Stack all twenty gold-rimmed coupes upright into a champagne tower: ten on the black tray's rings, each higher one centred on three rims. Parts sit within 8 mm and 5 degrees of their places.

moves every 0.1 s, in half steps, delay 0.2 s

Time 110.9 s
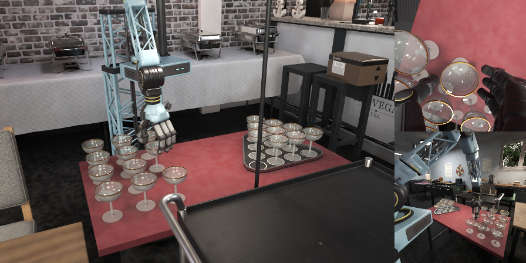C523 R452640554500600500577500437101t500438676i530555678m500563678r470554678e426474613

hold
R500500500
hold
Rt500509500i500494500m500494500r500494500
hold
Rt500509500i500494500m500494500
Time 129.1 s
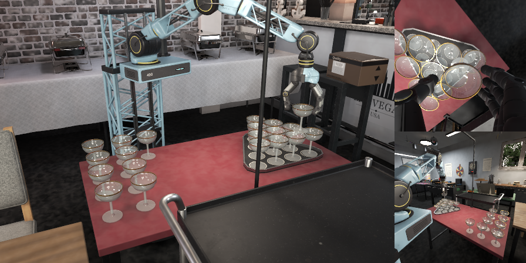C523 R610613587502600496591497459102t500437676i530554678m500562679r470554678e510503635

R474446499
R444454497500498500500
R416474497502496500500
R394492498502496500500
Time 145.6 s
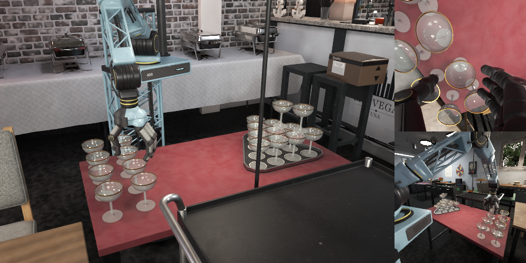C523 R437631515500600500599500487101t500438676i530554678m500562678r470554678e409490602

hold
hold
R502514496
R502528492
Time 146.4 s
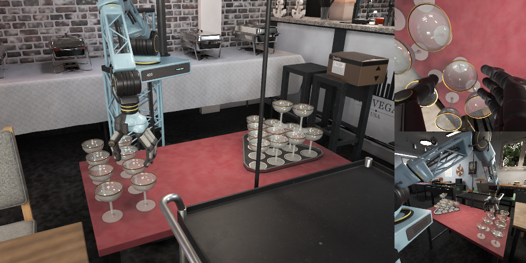C523 R438636514500600501599500487101t500438676i530554678m500562678r470554678e410493600

R502512500
hold
hold
hold
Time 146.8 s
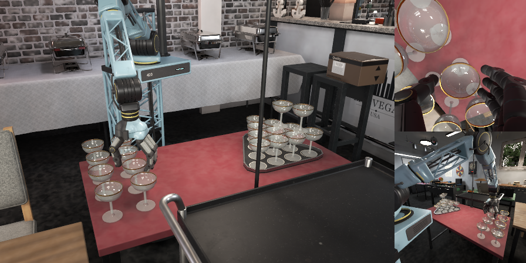C523 R438641514500600500599500487101t500438676i530554678m500562678r470554678e410497598

hold
Rt500509500i500494500m500494500r500494500
hold
Rt500509500i500494500m500494500r500494500
Rt500509500i500494500m500494500r500495500
R500500500t500508500i500494500m500494500r500495500
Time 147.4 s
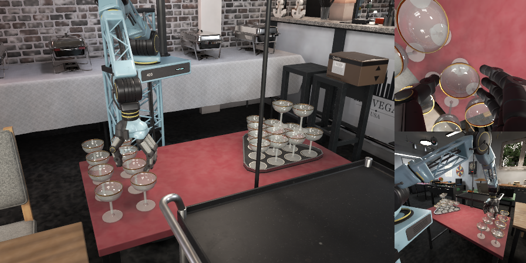C523 R438641514500600500599500487092t500443676i530550678m500559678r470551678e410497598

Rt500509500i500495500m500494500r500496500
Rt500509499i500495500r500496500
Ri500494499r500496500
Rr500496500
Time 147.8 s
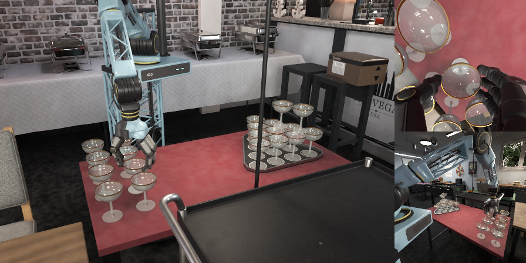C523 R438641514500600500599500487082t500449676i530544679m500555678r470545678e410497598

Rm500494500
Ri500496500
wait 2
R500488500500502500500
R502472500
R510448505498502500500
R525434511500504500500
R555434523500510500500
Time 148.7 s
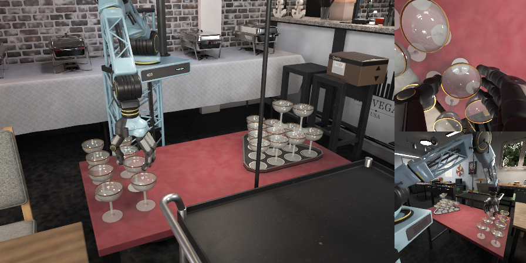C523 R438638514500600500599500486082t500449676i530544679m500555678r470545678e410495598

R582448533500514500500
R600462540500514500500
R606468544502516500500
R608472544502516500500
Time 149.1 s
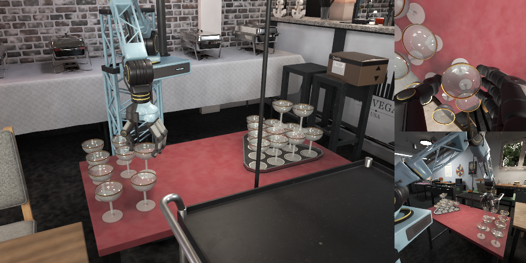C523 R450626519500600499598500479082t500449676i530544679m500555678r470545678e416486604

R608476544500516500500
R610478544500516500500e555480519
R610478546500516498500e555484519
R608478544502516498500e559486521
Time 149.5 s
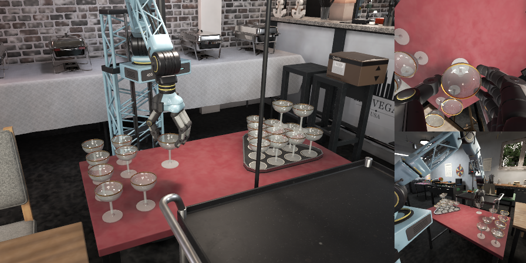C523 R472621528500600499595500468082t500449676i530544679m500555678r470545678e429480609

R608476544502514500500e563486521
R610476544500514500500e561488521
R610478544500516500500e561490523
R610478546500516498500e561494523
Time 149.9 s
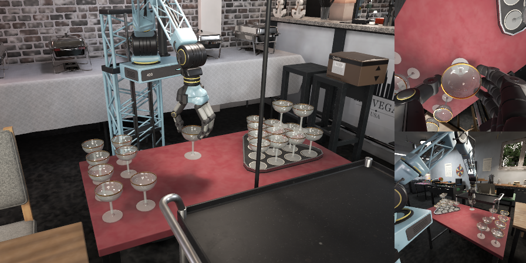C523 R494616537500600500591500458082t500449676i530544679m500555678r470545678e441477613

R610476544500516498500e561496523
R608476544500516500500e561498523
R608478544500516500500e561502523
R610478544500514500500e561504523
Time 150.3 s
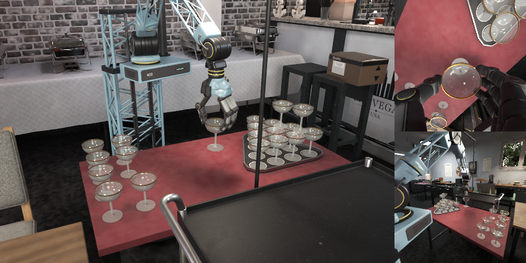C523 R516612546500600500585500447082t500449676i530544679m500555678r470545678e454475618

R610478546500514498500e559506523
R610478546500516498500e559508523
R608478546500516500500e561512523
R608478544500516500500e561514523
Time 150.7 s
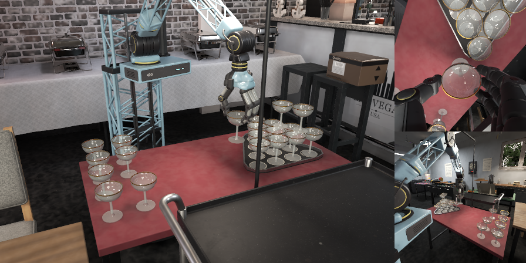C523 R538608555500600500579500438082t500449676i530544679m500555678r470545678e467476622

R608478544500516500500e561516523
R608478544500516498500e561520523
R610478544500514498500e561524523
R604484544500514500500e561528521
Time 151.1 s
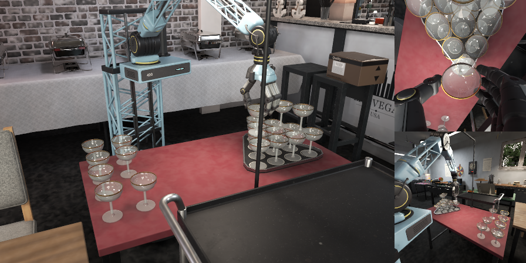C523 R560603564500600500571501429082t500449676i530544679m500555678r470545678e479479627

R596490539498514500500e559530519
R580504532498512500500
R561516525
R535522514500502498500
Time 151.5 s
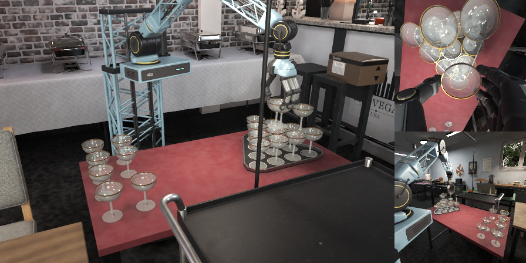C523 R581601573499600500563500423082t500449676i530544679m500555678r470545678e492484632

R516522507
R504518500
R502514500
hold
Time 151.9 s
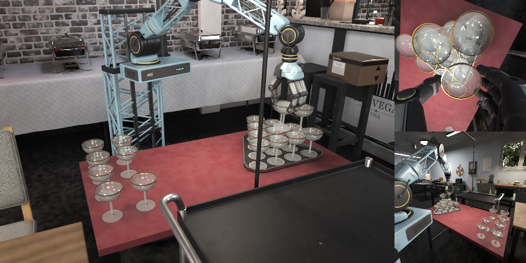C523 R588605575500600500562500421082t500449676i530544679m500555678r470545678e498490633

hold
hold
hold
R500502502498500500500
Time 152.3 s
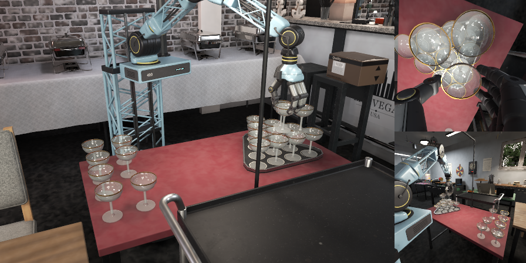C523 R588607575500600500562500421082t500449676i530544679m500555678r470545678e498491632

R500506506
R501512510496500500500
R503516510
R503518510498500498500
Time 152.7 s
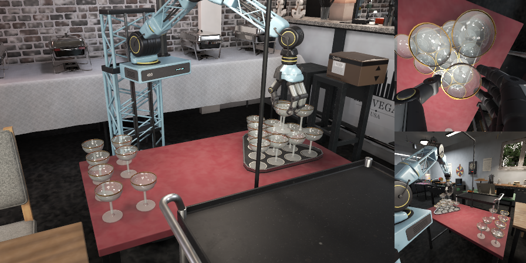C523 R588608576500600499562499421082t500449676i530544679m500555678r470545678e498490633

R502520506
R500516502
R500510502
hold
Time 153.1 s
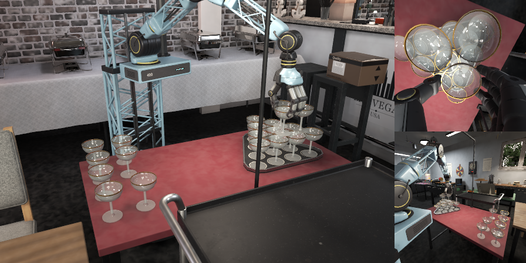C523 R588612578501600498562498421082t500449676i530544679m500555678r470545678e499490634

hold
hold
Rt500492500i500506501m500506500r500506501
hold
Rt500492500m500506500
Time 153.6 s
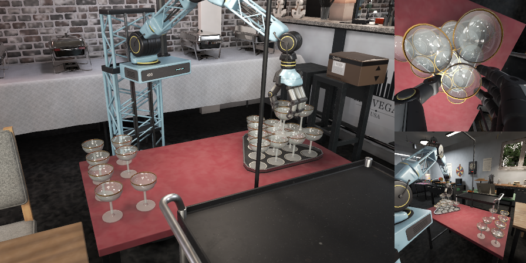C523 R589612578501600498562497421082t500449676i530544679m500555678r470545678e500491633

R500500498t500492500i500504500m500505500r500504500
Ri500503499m500502500r500503499
Rm500501500
Ri500502499r500503499
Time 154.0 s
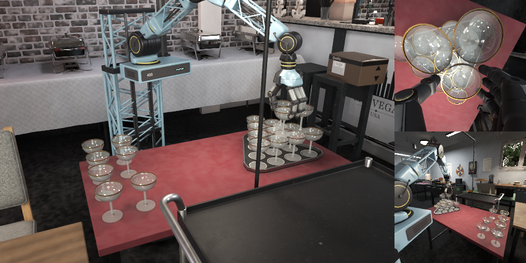C523 R589613578501600498562498422096t500441676i530550680m500561678r470551679e500491633

Ri500503499
hold
hold
R500488500
R498474500
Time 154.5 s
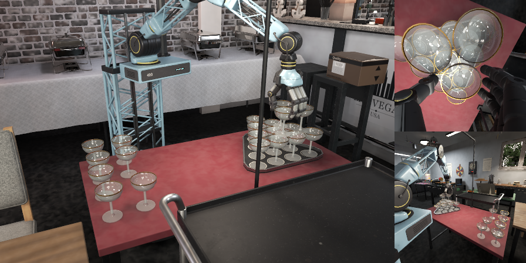C523 R589613578501600498562498421101t500438676i530554678m500562678r470555678e500491633

R490454499
R476446497
R449456489500498502500
R421476484502496502500
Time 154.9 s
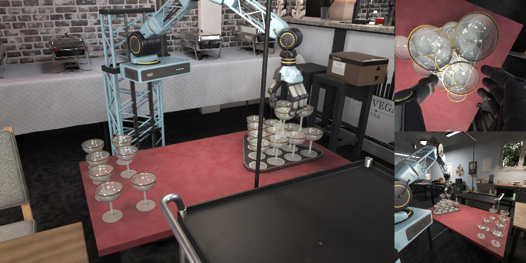C523 R588608578501600498562497422101t500438676i530554678m500562678r470555678e498488634

R399494478502496500500
R389504476502496500500
R387510476500496500500
R389516478500494502500
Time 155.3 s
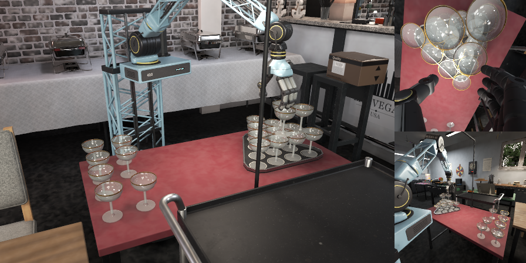C523 R574602575501600498564498423101t500438676i530554678m500562678r470555678e488479634

R389516478
R387516476502496502500
R385516476502496500500e435476484
R385516476502494500500e435480484
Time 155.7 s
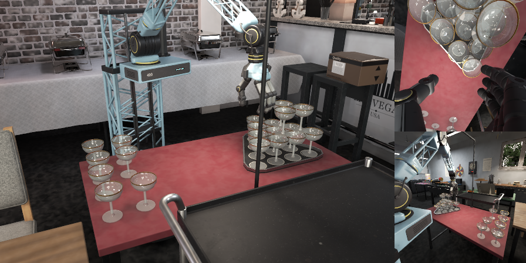C523 R551605570501600498566498425101t500438676i530554678m500562678r470555678e476472633

R387516476e441482489
R389516478500496502500e445484489
R389516476500496502500
R387516476500496502500
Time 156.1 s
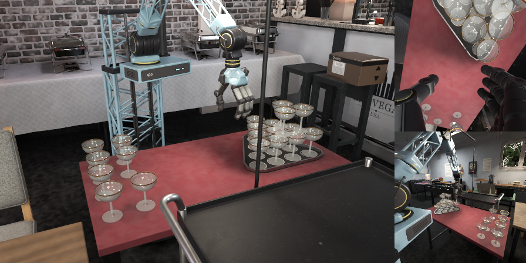C523 R528608565501600499569498427101t500438676i530554678m500562678r470555678e463467631

R387516476502496502500
R387516478502496500500
R387516478500496500500
R387516476500496500500
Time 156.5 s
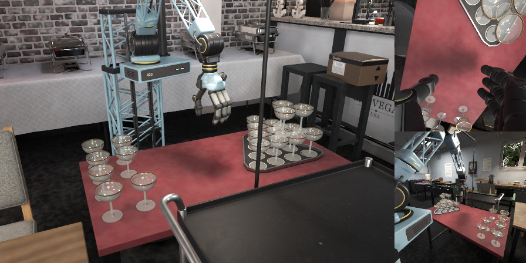C523 R505611560500600499571499429101t500438676i530554678m500562678r470555678e452464629

R389516478500496502500
R387516476502496502500
R387516478500494502500
R387516476500494500500
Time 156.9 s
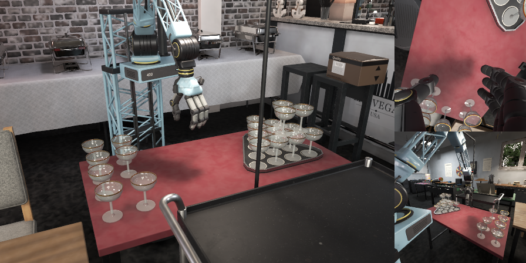C523 R483615555501600499573499432101t500438676i530554678m500562678r470555678e440463627

R389516478500496500500
R387518478502496500500
R387518476500496502500
R389516476500496502500
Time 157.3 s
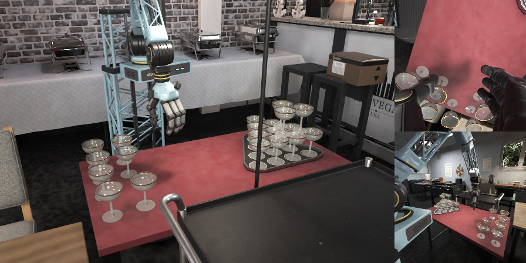C523 R460618551501600499576499435101t500438676i530554678m500562678r470555678e428464624

R397518478500496502500
R405524481500496500500e443520485
R423528484500496500500e451522483
R443530489500496500500
